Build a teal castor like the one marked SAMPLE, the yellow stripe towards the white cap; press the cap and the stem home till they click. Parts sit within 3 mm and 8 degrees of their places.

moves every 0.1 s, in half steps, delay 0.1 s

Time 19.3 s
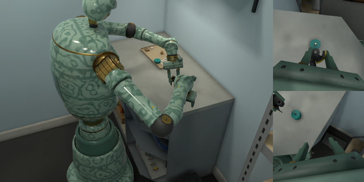C539 R566729513518591538590500457069e526680427 L557734565508590457402500481041e491676627

hold
L500500498
L505504484
L510510469
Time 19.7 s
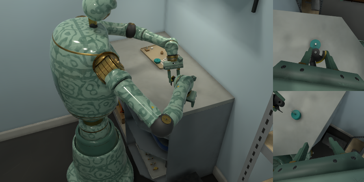C539 R566729513518591538590500457069e526680427 L557734564508590457402499481041e492676626

L510514465
L509516472
L505518484498500498500
L502518496
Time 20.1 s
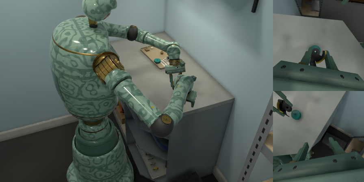C539 R566729513518591538590500457069e526680427 L559738558508590456402499481041e494678620

L500516500
L500514500
L498512500
hold
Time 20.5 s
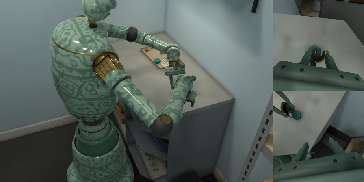C539 R566729513518591538590499457069e526680427 L559740558509589456402500481041e494679620

hold
hold
hold
hold
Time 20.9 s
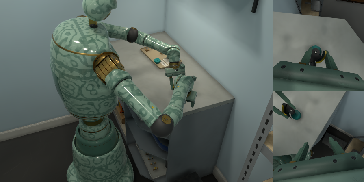C539 R566729513518591538590500457069e526680427 L559741558508589456402500481041e494680619

hold
hold
L498490500
L498482498
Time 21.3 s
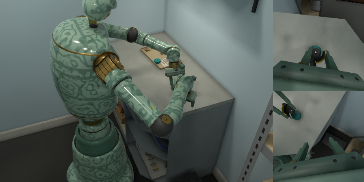C539 R566729513518591538590500457069e526680427 L559741558508589456402500481041e494679619

hold
L500494500
L500498500
hold
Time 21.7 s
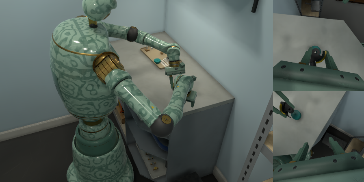C539 R566729513518591538590500457069e526680427 L559739558508589456402500481041e494678620

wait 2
L500498500
L500498502
L500500502
L500506502
L500510500
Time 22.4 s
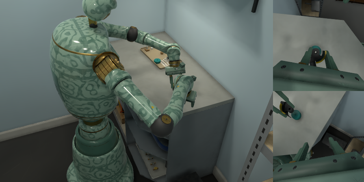C539 R566729513518591538590500457069e526680427 L559740558508589456402500481041e494679620

L500510500
L500510500
L500504500
hold
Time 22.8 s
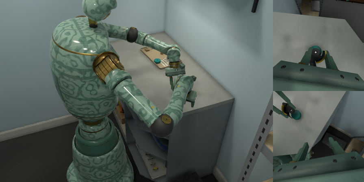C539 R566729513518591538590500457069e526680427 L560741558508589456402500481041e494679619

hold
hold
hold
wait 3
L498508502
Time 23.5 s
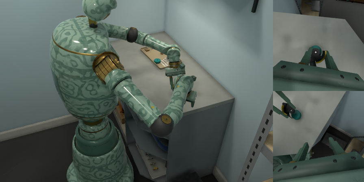C539 R566729513518591538590500457069e526680427 L560741558508589456402500481041e494679619

L498520502
L500524500
L500522500
L500516500
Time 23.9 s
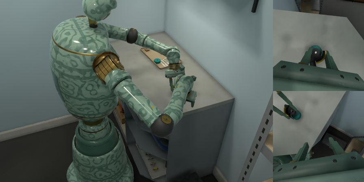C539 R566729513518591538590500457069e526680427 L559745558508589456402499482041e493682618

L500512500500500500512
hold
hold
hold
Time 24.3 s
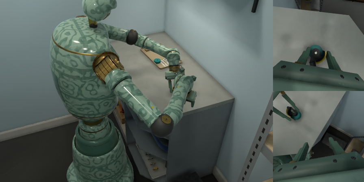C539 R566729513518591538590500457069e526680427 L560747559508589456402499481053e493682617

hold
hold
L500488498
L498474500
L495462512500496500500
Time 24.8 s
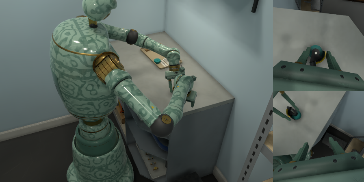C539 R566729513518591538590500457069e526680427 L559745558508589456402500481053e494681618

L491456528500490500505
L485462555500474500500e469494562
L478474581500458502504
L473482604500448502500
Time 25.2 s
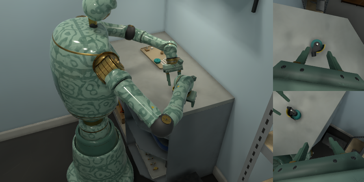C539 R566729513518591538590500457069e526680427 L556737570516590459407499462062e487679631

L470486616500444500505
L468488622500444500500
L468490622500444500504
L468494624500442500500
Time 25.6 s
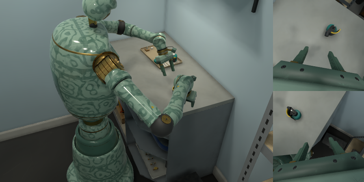C539 R566729513518591538590500457069e526680427 L550734597532590470432500427071e469678649

L466498622500442502500
L464502624500442502500
L466504624500444500500
L466506618500446500500
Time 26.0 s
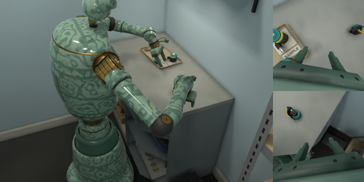C539 R566729513518591538590500457069e526680427 L542735625542590487470500404071e452677658

L468508612500448500500
L473508596500456500500
L476508579502462500500
L483506557502472500500
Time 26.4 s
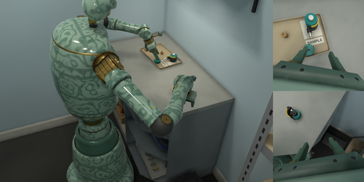C539 R566729513518591538590500457069e526680427 L536736646544590502505500400071e442676662

L490504537500482500500
L493502518
hold
L500498498
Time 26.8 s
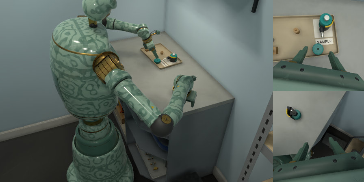C539 R566729513518591538590500457069e526680427 L534737651543590506513500401071e440675662

hold
hold
hold
L506518500
L512536499
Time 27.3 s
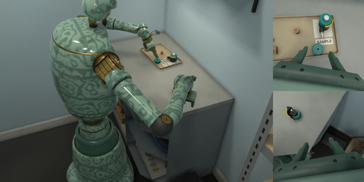C539 R566729513518591538590500457069e526680427 L535737651543590506513500401071e441676662

L512546501
L512544499
L506536500
L502526500
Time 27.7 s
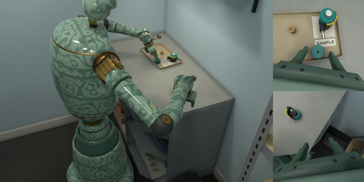C539 R566729513518591538590500457069e526680427 L538747651543590505513500401071e444681659

L500514500
hold
hold
L498498498500500500460
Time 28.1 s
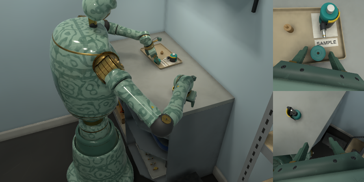C539 R566729513518591538590500457069e526680427 L538750651543590506513500401071e445682659

L498500500500500500460
L500500500500500500460
L500500500500500500490
L500500500500500500490
L500500500500500500490
hold
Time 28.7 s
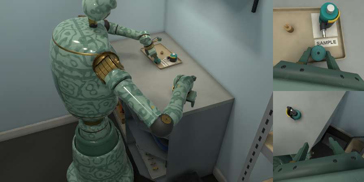C539 R566729513518591538590500457069e526680427 L538750651543590506513500401049e445682659

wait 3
L500488500
L500476498
L501464486500502500500
L504458466500504500500
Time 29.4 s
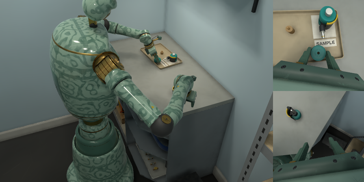C539 R566729513518591538590500457069e526680427 L538745650543590505513500401049e444680660

L511464435500510500500
L517474407500516502500
L520480391500518500500
L520482383500518500500
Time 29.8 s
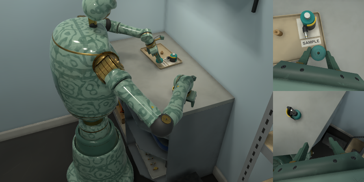C539 R566729513518591538590500457069e526680427 L541739631543590501502500400049e451680658

L520486379500518500500
L520488379500520500500
L520490381500520500500
L522490381498518500500
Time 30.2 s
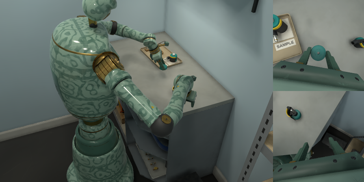C539 R566729513518591538590500457069e526680427 L546736604543590495487501401049e464683650

L520492379498518500500
L520494379500520500500e569494446
L520496381500518500500e571484442
L518496385500518500500e569476440
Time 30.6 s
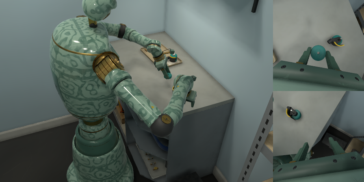C539 R566729513518591538590500457069e526680427 L551735578541590489474500404049e480682638

L515498399500516500500e557482443
L514500415498514500500e541494446
L511500437498510498500
L506498460500506498500
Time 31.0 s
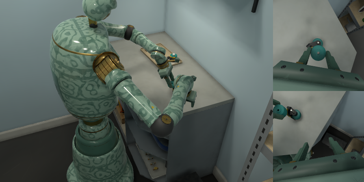C539 R566729513518591538590500457069e526680427 L554735559540590484464500407049e490680626

L501498480500504500500e511492487
hold
hold
hold
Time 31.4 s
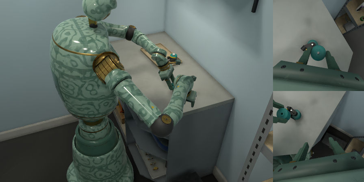C539 R566729513518591538590500457069e526680427 L555735556540590484462500407049e492679624

L516500507
L533502514
L537502516
L531504514
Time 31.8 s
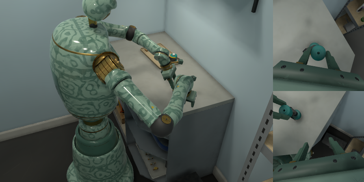C539 R566729513518591538590500457069e526680427 L560736558539590484462500408049e492678623

L518510509
L506516504
L500516500
L498514500
